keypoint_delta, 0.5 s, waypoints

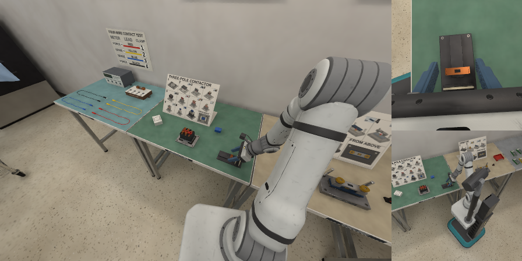R 209 640 419, -54 80 26, 43 0 90, 61. Base. Head 9 46. Camera 687, 0 72 69, 100 0 0

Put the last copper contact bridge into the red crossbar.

R500518500 B500500500
